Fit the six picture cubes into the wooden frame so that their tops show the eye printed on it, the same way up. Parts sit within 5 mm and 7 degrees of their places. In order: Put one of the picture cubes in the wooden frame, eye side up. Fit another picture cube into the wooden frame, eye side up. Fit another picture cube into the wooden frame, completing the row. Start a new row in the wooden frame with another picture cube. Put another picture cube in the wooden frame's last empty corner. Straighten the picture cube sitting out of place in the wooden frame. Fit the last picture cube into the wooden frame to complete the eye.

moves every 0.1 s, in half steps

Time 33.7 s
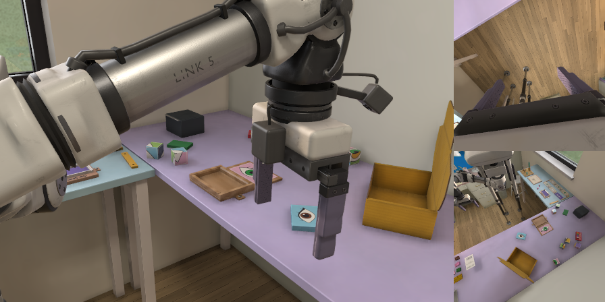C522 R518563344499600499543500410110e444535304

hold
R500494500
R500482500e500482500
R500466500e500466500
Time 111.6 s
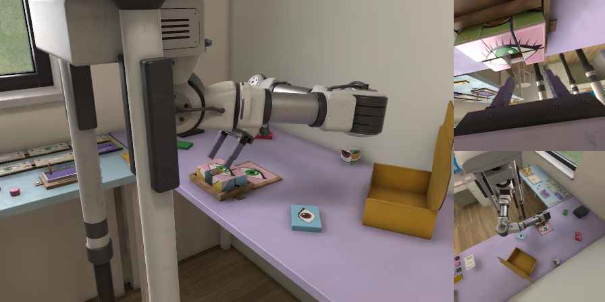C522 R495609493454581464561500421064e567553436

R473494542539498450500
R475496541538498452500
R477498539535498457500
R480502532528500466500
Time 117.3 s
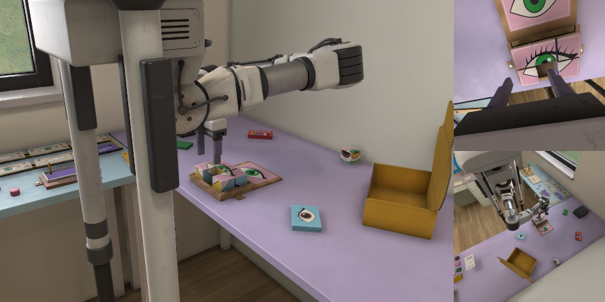C522 R491613509500600500559500420072e561536457

R593468529504502497500e519480439
R617476537505504493500e519486437
R628484541506504491500e514488444
R632490542508504488500e509488453
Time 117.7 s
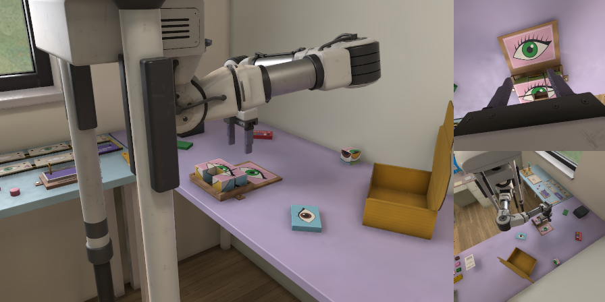C522 R515608517505600504558500418072e565533445

R634494542508506486500e507490462
R634494542508506486500e506496468
R633496544510506488500e504500477
R632500542510506488500e503500483
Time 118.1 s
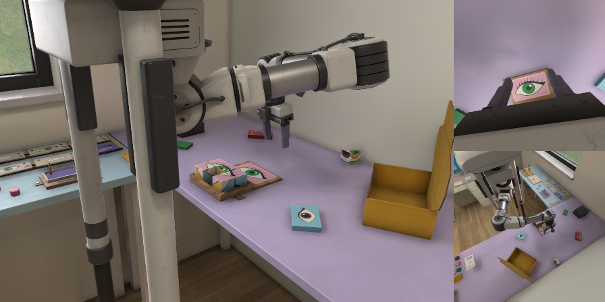C522 R543607526514599509554501416072e566532438

R634502542508506486500e503508493
R634502542508504486500e501512506
R633504544508504486500e500512510
R633506544510504486500e499514516
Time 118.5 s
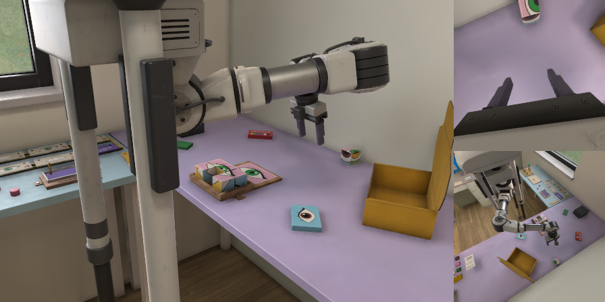C522 R571608534523596513551500414072e566534438

R628510543508504488500e499522525
R622512540506504491500e497528529
R604516535505502493500e495524538
R583520529503502495500
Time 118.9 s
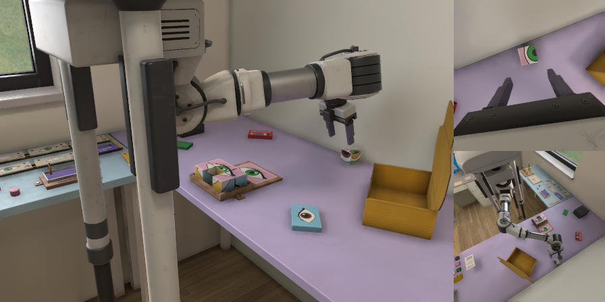C522 R596611542528595516549500413072e566539444

R553518520
R527516513502500498500
R509510506
hold
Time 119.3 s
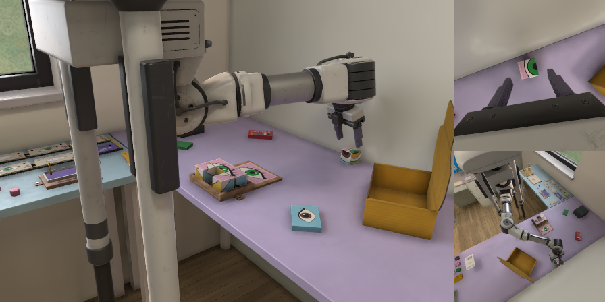C522 R601613544529594517549500413072e565542447

hold
hold
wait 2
R501510504
R503522507500498500500
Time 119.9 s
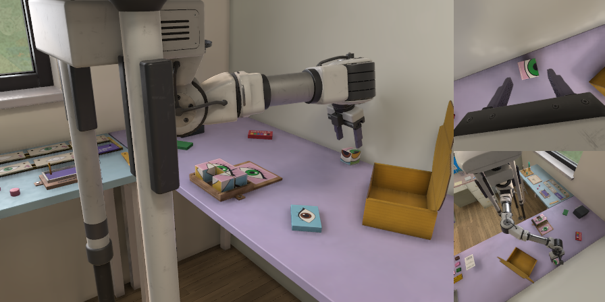C522 R601615545529594517549500413072e565543448

R508538509
R512546508500498498500
R512546508500498498500
R509538506500498500482
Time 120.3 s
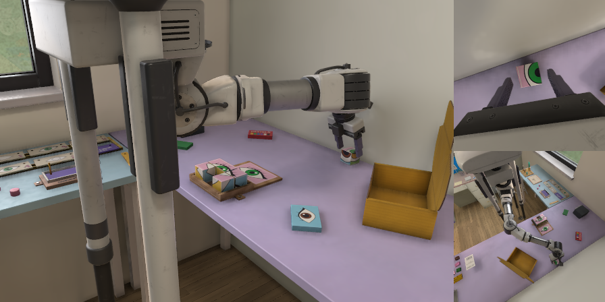C522 R604624546530594517550500414072e564549450

R509524504500500500500e496512513
R505514503e497504505
Re499496504
R500504500
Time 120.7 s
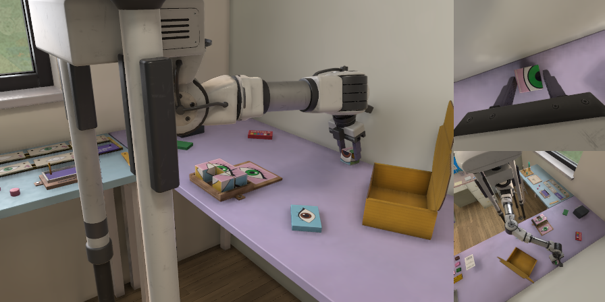C522 R604626547530594517550500414054e563550452

R500500500
hold
hold
hold
R500500500500500500486
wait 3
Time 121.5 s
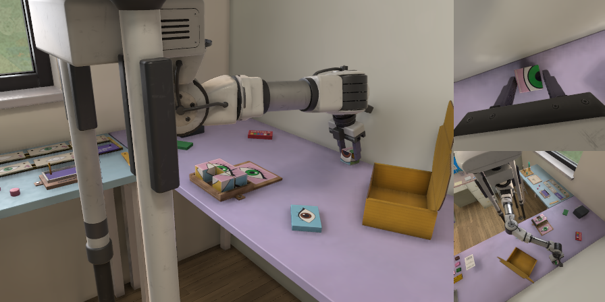C522 R604627547530594517550500414048e563550452

hold
hold
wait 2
R500488500
R497474496500498500500
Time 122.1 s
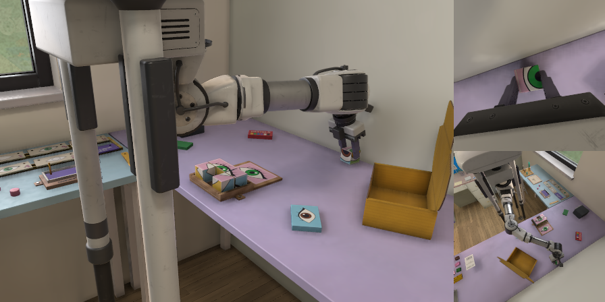C522 R604625547530594517550500414043e563550452

R487462486500492500500
R472460473500484500500
R458468459500464500500
R447480447500446500500e519482409
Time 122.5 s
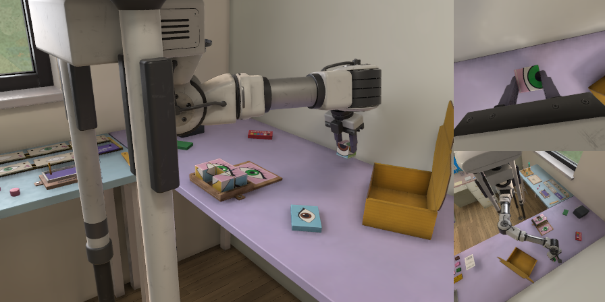C522 R597618540526594522566500425043e566545442

R441488438500430500500e515488397
R437492437500422500500e509494397
R435500435500416500500e504506402
R435498435500416500500
